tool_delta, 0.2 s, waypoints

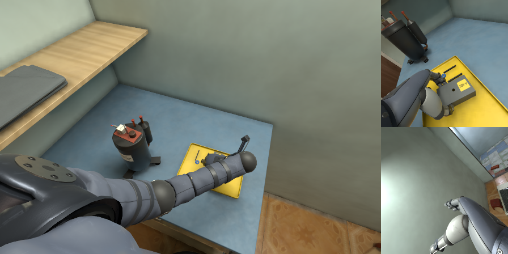R 488 -35 71, 20 6 98, 96 20 -21, 96, tips 15 -12 123, 21 106 124, 4 106 125, -13 107 122, -28 104 102. L 108 740 396, 7 98 16, 92 0 -38, 47, tips 15 -15 124, 24 -77 125, 7 -77 125, -9 -40 58, -21 -40 52. Base. Head 31 50. Camera 1599, 0 76 65, 100 0 0

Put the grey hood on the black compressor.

R500500500 L503500484500500501485t501479496i499511498m500510498r499499499l500500500 B500500500 E499500
